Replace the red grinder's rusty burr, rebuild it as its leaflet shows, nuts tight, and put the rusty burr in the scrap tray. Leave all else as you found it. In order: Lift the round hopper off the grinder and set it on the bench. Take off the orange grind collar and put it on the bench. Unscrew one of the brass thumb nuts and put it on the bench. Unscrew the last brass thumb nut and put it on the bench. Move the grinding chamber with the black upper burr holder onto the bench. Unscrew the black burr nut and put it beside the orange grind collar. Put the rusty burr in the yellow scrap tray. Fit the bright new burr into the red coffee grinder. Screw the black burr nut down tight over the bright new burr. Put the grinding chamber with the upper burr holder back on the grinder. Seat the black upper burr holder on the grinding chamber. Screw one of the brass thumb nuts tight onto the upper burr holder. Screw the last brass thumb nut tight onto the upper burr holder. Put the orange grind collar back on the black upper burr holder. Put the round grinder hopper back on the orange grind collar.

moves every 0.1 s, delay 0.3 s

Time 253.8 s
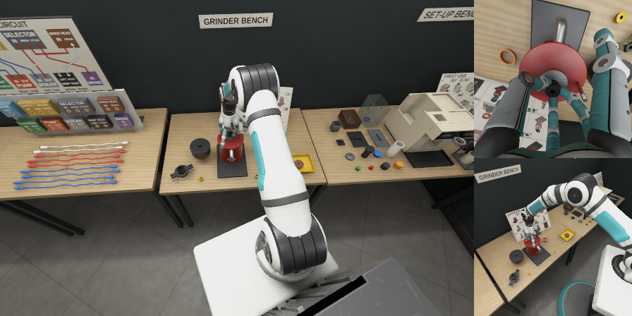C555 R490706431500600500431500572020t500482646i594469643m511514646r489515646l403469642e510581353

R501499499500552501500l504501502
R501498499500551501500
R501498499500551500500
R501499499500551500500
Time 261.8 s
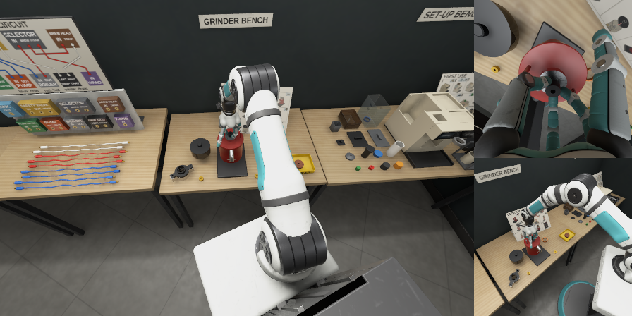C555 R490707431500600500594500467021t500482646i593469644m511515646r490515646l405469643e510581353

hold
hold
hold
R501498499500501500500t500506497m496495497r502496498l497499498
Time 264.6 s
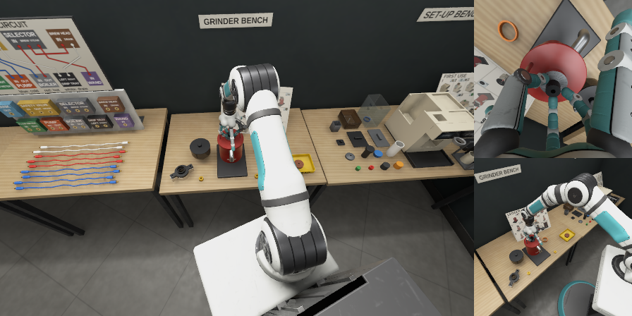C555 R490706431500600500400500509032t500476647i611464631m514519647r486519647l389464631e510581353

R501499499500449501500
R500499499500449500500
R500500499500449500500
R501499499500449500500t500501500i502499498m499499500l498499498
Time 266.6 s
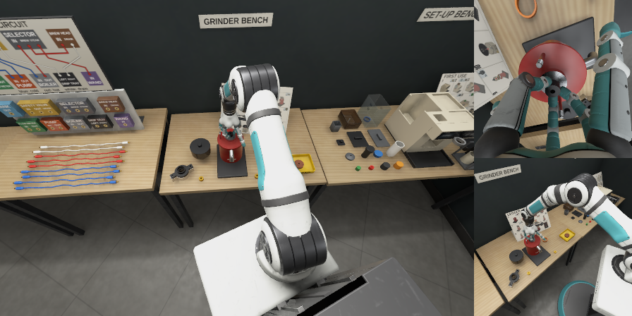C555 R491707431500600500404500472019t500483646i600467640m511514646r489515646l400468639e510581353

R501498499500552500500i495502503l504501502
R501498499500552500500
R501498499500553500500i497501502l503501501
R501498499500553500500m491490493r506490494l503501501
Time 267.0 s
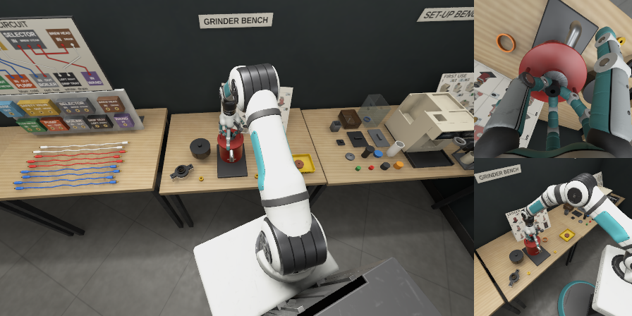C555 R490707431500600500413500549019t500483646i595469642m511514646r490515646l405469642e510581353

R501498499500552500500l503501502
R501498499500552500500
R501498499500553500500i501500499l502501501
R501498499500553500500
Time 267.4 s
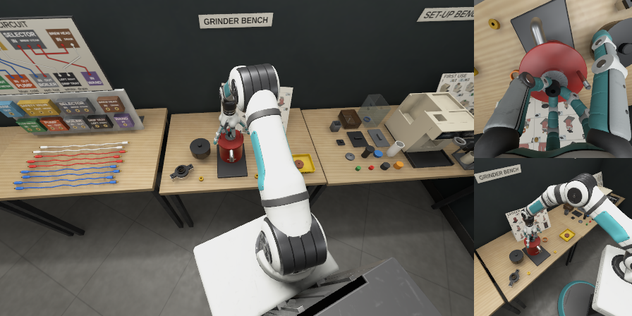C555 R490707431500600500474500596019t500483646i593470644m511514646r490515646l409470644e510581353

R501498499500552500500
R501498499500552500500i498500501m491491493
R501498499501553500500
R501498499501553500500
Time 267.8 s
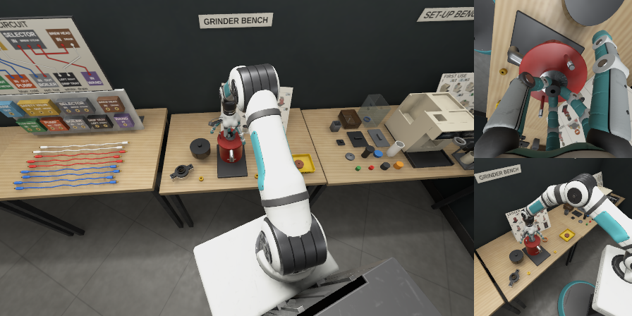C555 R490707431500600500550500586019t500483646i593470644m511514646r490515646l411471645e510581353

R501498499500552500500
R501498499500552500500
R501498499500553500500
R501498499500553500500
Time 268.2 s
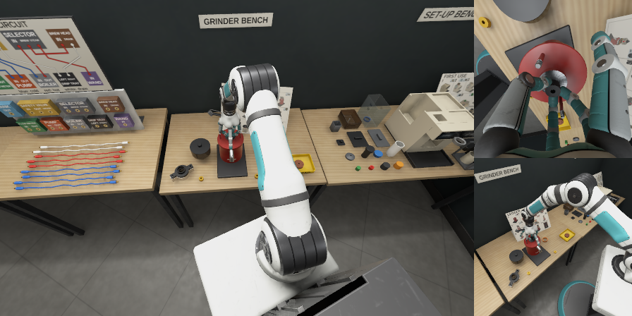C555 R490707431500600500597500525019t500483646i591470645m511514646r490515646l411471645e510581353

R501498499500553500500
R501498499500553500500m488492493r503490495
R501498499500548500500
R502498500500529500500m484494493r500489496
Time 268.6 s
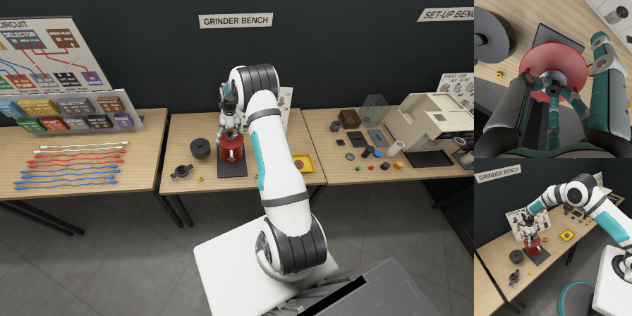C555 R490707431500600500586500449020t500483646i591470645m513513646r492516646l411471645e510581353

Rt501512493m481495493
hold
Rt501512493m485497494r503487494
Rt501509496m491497496r503491496
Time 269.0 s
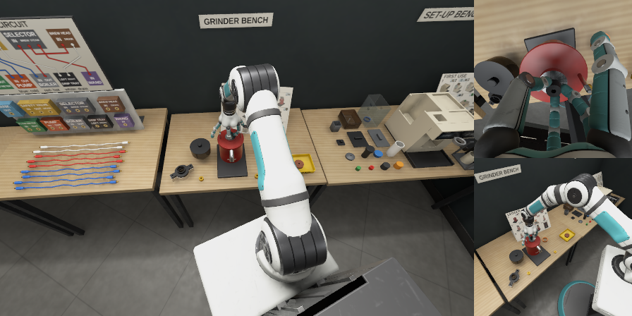C555 R491707432500600500546500411020t500483646i591470645m514511646r492517646l411471645e510581353

R499498497500498500500t500503499m497499499r501497499
R499498497500497500500t500499500m501500500r500501500
R499498498m500501500
R499498498500499500500t500500499m500501499r499501500
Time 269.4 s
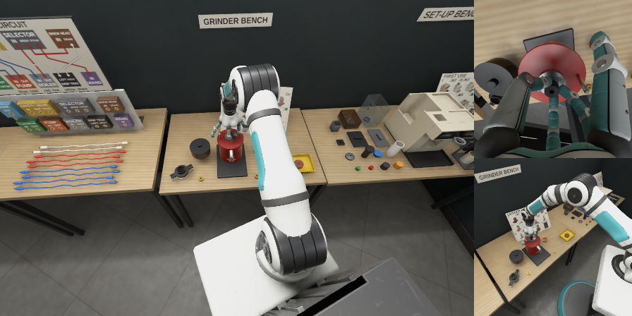C555 R491707432500600500546500411020t500482646i591470645m512511646r490516646l411471645e510581353

Rt500500499m500501499
R500499499500499500500t500498499m501503499r498503500
Rt500497499m501503499
Rm500503500r498502500
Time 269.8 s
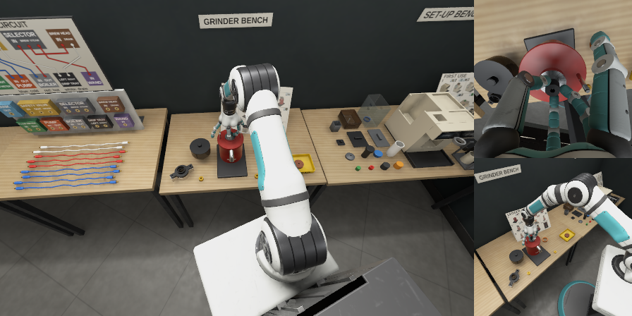C555 R490706431500600500548500413024t500480647i591470645m515513647r490518647l411471645e510581353

R501499499t500499500i506498496m500503500l493498497
Rt500499501i513496492m499503501r498500500l487496492
R501500499i516495489l487496492
Ri513496491l487496491
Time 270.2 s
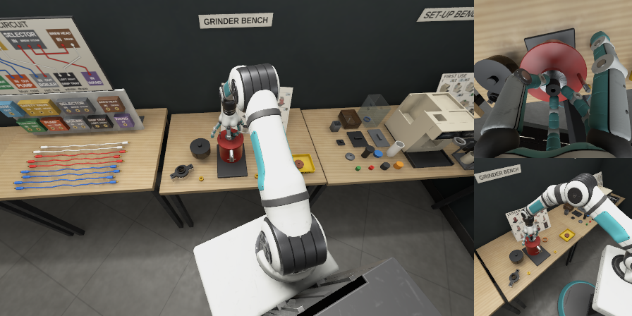C555 R490706431500600500549500413030t500477645i591470645m515516646r488520647l411471645e510581353

Ri510497492m499501500l488496491
Rr499499500l491497493
Ri504499496l495498495
hold
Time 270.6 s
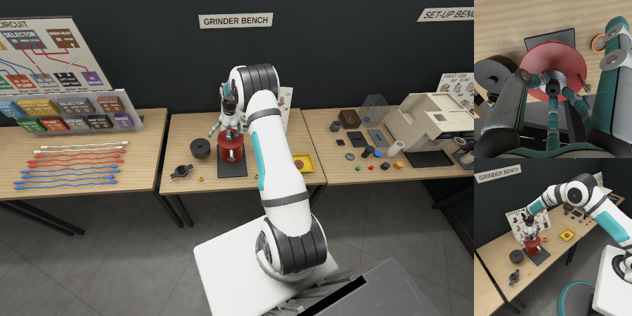C555 R490707431500600500549500413032t500476646i607465634m515518647r486520647l395466636e510581353

R501491499l499500499
R501477499m500501500l498499498
R497466497500489500500t500496500m502504500r498503500
R491461494500472500500t500492500m504506500r496506500l496499496
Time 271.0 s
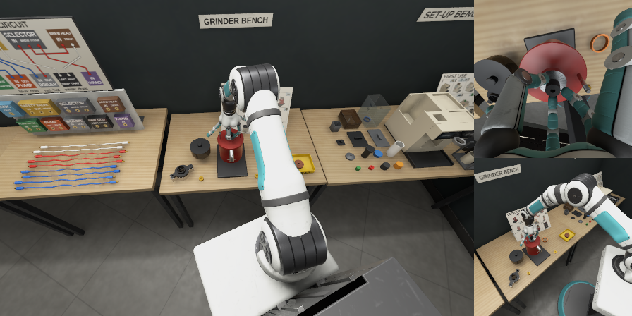C555 R490706431500600500549500413032t500476646i612464630m514519647r486519647l391464632e510581353

R477466488500460500500t500490500m506508500r494508500
R462477481500456500500t500489500m507509500r494509500
R452489476500457500500t500489500m507509500r493510500
R448495473500458500500t500489500m507510500r493510500
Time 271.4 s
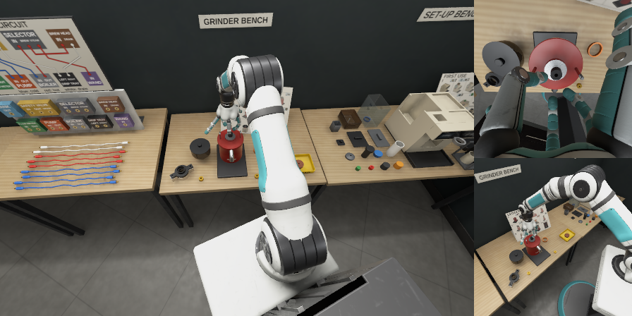C555 R487692430500600500571500430041t500471646i612464629m516523647r483523646l390464632e509573349

R448500473500458500500t500489500m507510500r493510500
R448503473499457500500t500489500m507510500r493510500
R450508473499455500500t500491500m506508500r494508500
R452512475500453501500
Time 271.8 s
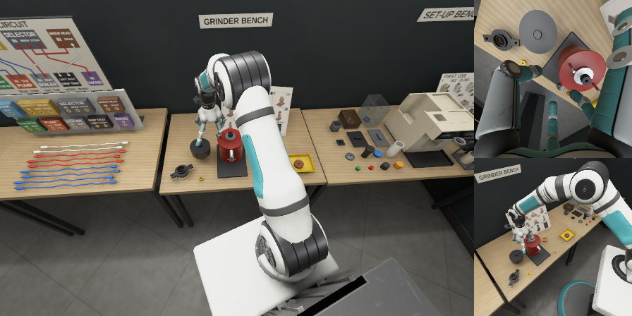C555 R466688420500600501599500488069t500457647i612464629m525534647r475534647l390464632e501568342

R456517477500452501500
R461522479499452501500
R466527482499452501500
R471532485500451501500
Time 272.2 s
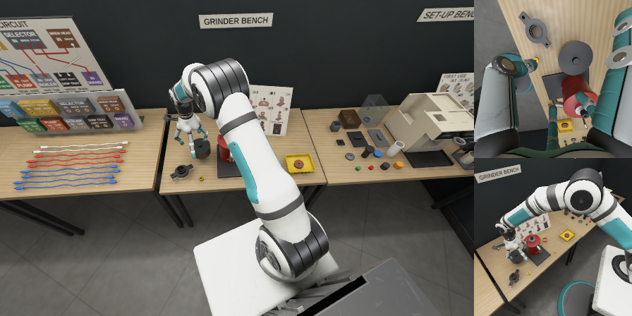C555 R444692409501600500584499554090t500447647i612464629m531543647r469543647l390464631e491570338

R476537487500451501500
R481541489500451501500
R487546492500452501500
R492549495500453501500
